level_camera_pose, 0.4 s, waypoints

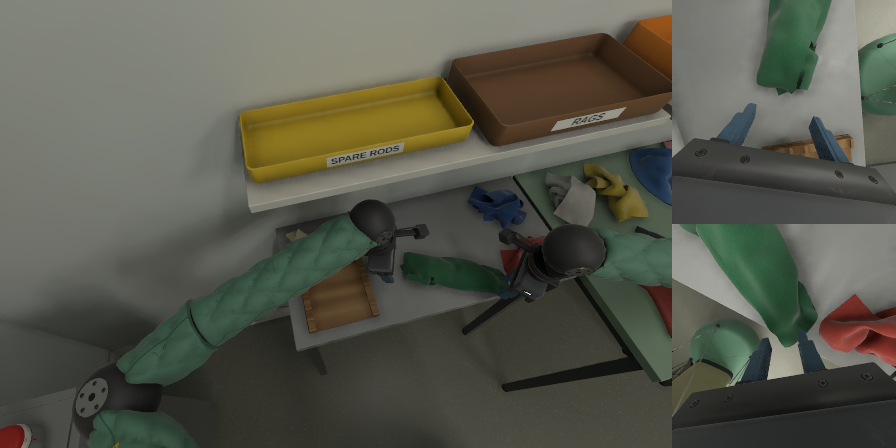R 376 701 259, -8 99 6, 56 -1 83, 37. L 112 695 319, 29 96 6, -15 11 -98, 75. Base. Camera 748, -2 85 52, 100 3 0
R594675315492599506556499583037 L528674330529596506485511402075 B500500500

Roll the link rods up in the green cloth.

R593681315494600505557500582037
